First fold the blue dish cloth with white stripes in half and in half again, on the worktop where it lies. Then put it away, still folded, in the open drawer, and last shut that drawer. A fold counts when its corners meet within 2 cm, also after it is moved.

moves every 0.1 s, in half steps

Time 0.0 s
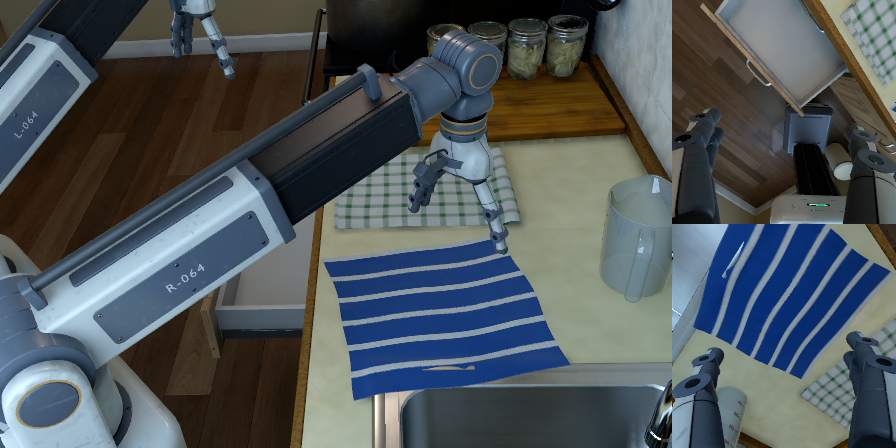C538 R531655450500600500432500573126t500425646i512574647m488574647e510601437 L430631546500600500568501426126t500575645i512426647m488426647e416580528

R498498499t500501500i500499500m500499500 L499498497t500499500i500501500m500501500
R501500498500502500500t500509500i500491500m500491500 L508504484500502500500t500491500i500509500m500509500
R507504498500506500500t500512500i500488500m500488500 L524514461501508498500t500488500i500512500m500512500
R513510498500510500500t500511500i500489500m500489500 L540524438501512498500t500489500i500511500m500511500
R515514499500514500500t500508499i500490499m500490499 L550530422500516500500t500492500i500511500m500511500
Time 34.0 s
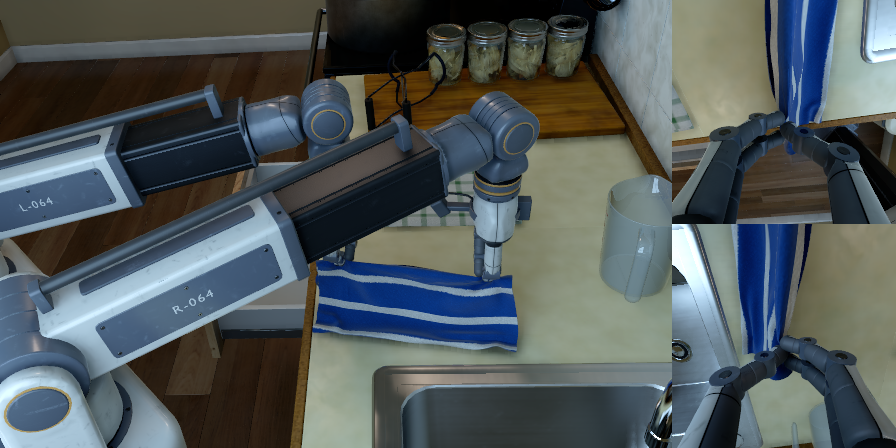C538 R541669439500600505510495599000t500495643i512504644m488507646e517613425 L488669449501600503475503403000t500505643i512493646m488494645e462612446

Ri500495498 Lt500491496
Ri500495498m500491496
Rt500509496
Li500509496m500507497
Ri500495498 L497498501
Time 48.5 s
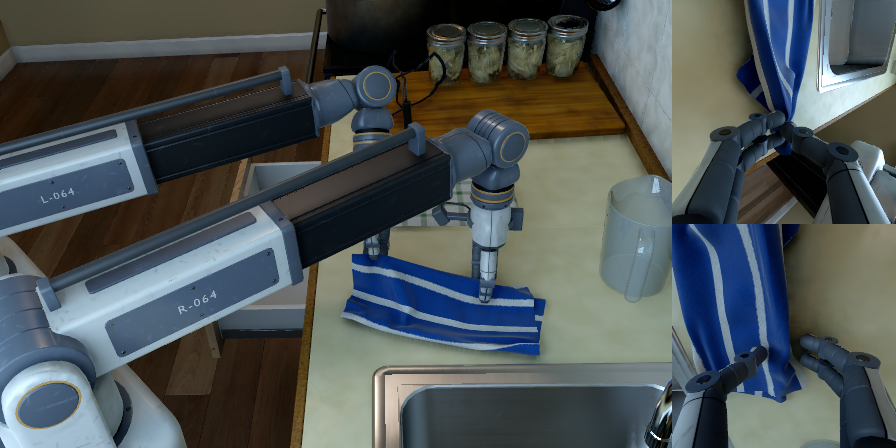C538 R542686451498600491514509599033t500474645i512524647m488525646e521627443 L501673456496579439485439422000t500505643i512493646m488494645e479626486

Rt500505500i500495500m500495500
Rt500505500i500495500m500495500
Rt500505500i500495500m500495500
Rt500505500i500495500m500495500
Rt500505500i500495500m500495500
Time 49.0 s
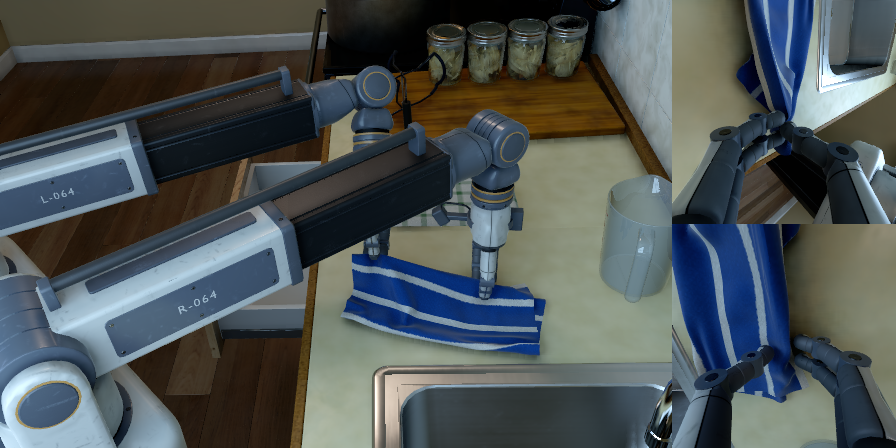C538 R542686451498600491514509599019t500482645i512517647m488518646e521627443 L501673456496579439485439422000t500505643i512493646m488494645e479626486

Rt500505500i500495500m500495500
Rt500505500i500495500m500495500
Rt500505500i500495500m500495500
Rt500505500i500495500m500495500
Rt500505500i500495500m500495500
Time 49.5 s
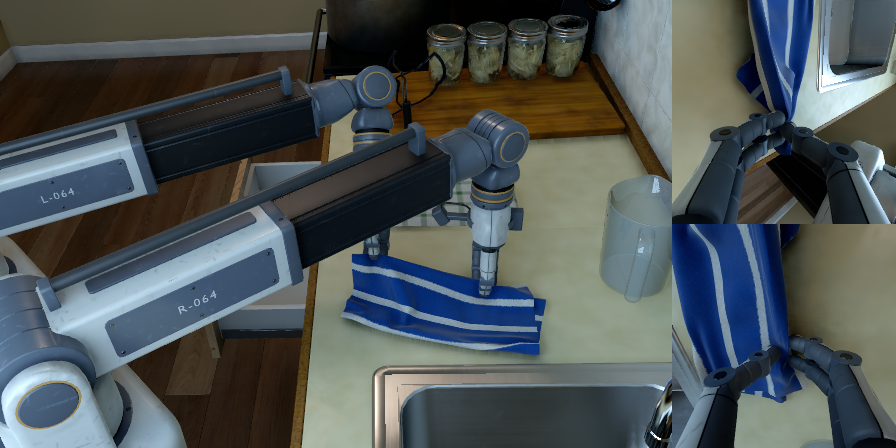C538 R542686451498600491514509599005t500489645i512510647m488511647e521627443 L501673456496579439485439422000t500505643i512493646m488494645e479626486

Rt500505500i500495500m500495500
Rt500505500i500495500m500495500
Rt500505500i500495500m500495500
Rt500506499i500494499m500493499
Rt500502499i500493499m500492499
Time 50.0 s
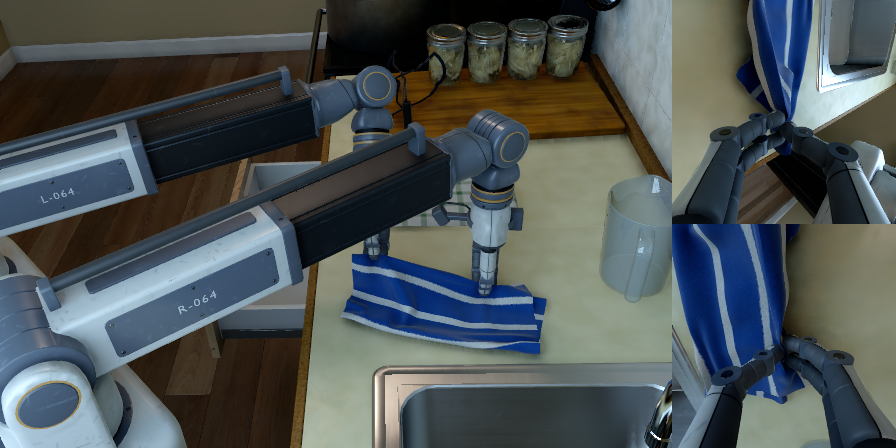C538 R542686451498600491514509599000t500492647i512507648m488508648e521627443 L501673456496579439485439422000t500505643i512493646m488494645e479626486

Rt500504498i500497498m500496498
Rt500510496i500493497m500492496
Rt500516493i500489495m500489494
Rt500518491i500486493m500486493
Ri500486493m500487494
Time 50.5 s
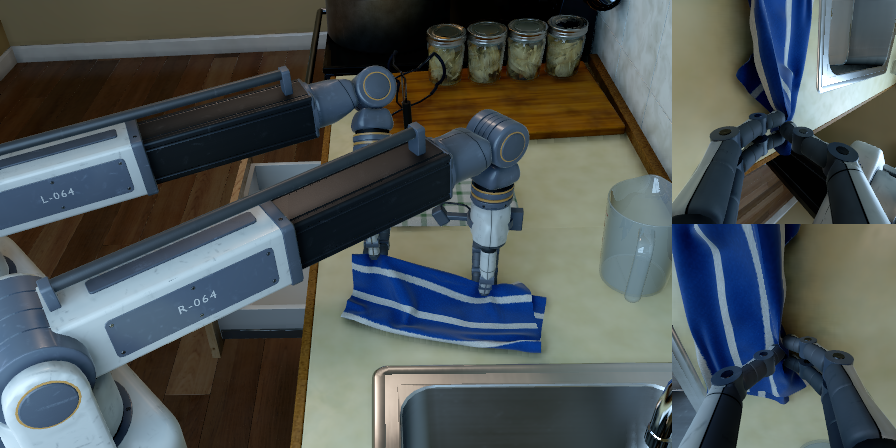C538 R542686451498600491514509599000t500492646i512507648m488506647e521627443 L501673456496579439485439422000t500505643i512493646m488494645e479626486

hold
hold
hold
Ri500486494
hold
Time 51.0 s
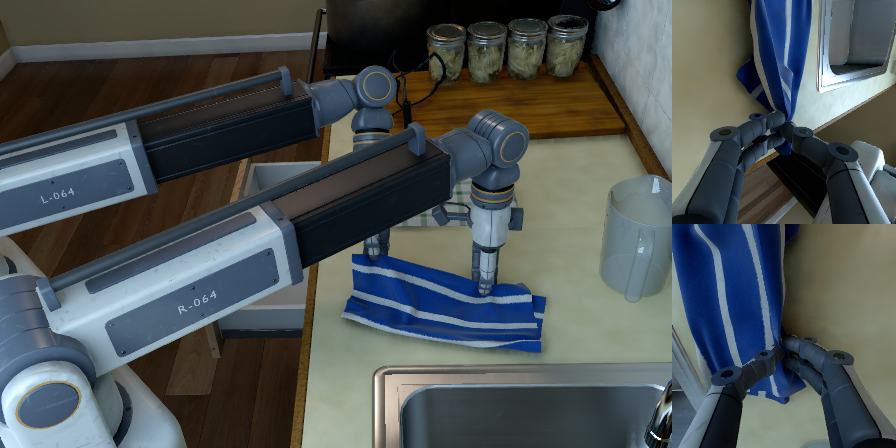C538 R542686451498600491514509599000t500492646i512507648m488506647e521627443 L501673456496579439485439422000t500505643i512493646m488494645e479626486

hold
hold
hold
hold
hold
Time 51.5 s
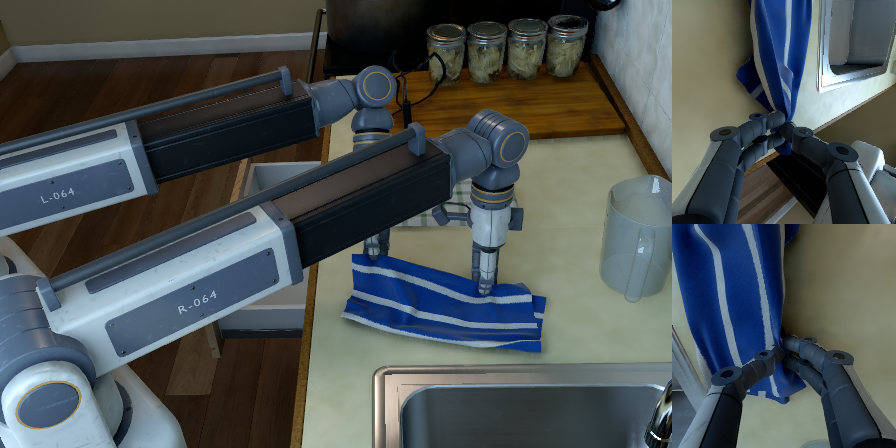C538 R542686451498600491514509599000t500492646i512507648m488506647e521627443 L501673456496579439485439422000t500505643i512493646m488494645e479626486

hold
hold
hold
hold
hold
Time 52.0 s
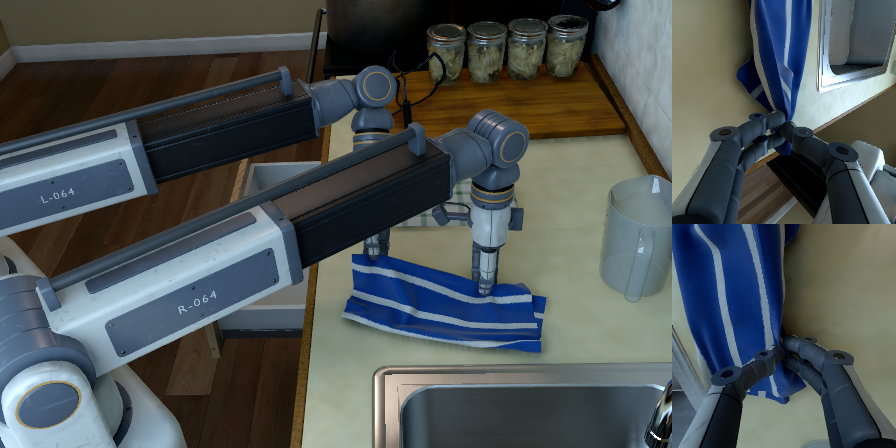C538 R542686451498600491514509599000t500492646i512507648m488506647e521627443 L501673456496579439485439422000t500505643i512493646m488494645e479626486

hold
hold
R501482496499502502500
R504466493497504503500
R506456489496504505500
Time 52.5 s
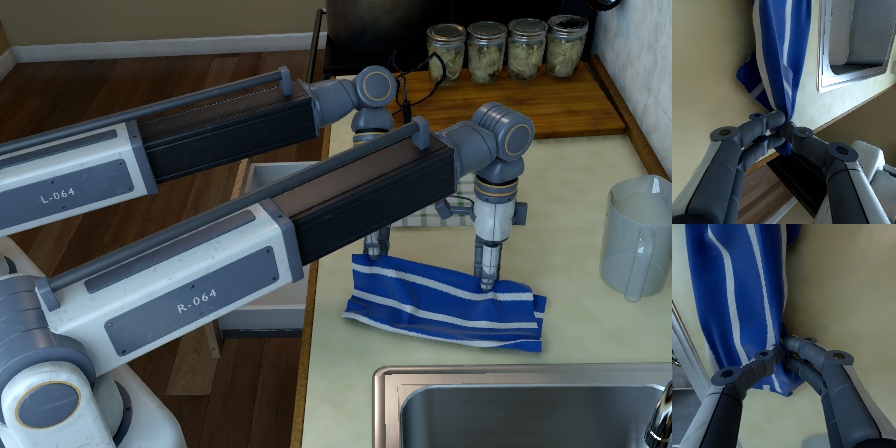C538 R543683450497599490516510598000t500493646i512507648m488506647e523624443 L501673456496579439485439422000t500505643i512493646m488494645e479626486

R504458489496504505500
R506458489497504503500
R505460491497504503500
R502474494
R499488497497502501500
